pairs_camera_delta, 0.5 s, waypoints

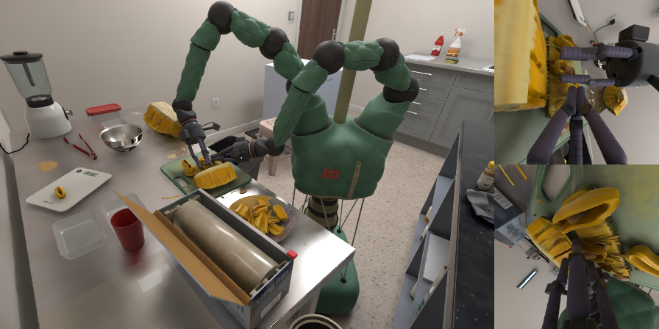R -161 -7 1011, 38 92 -13, -40 29 87, 34. L -131 -27 1047, -96 17 21, -26 -83 -49, 2. Camera 1381, 2 -85 -53

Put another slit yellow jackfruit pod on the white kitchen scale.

R: position x=+0 y=-4 z=-2 grip=-9 | L: position x=+0 y=+1 z=+1 grip=-1
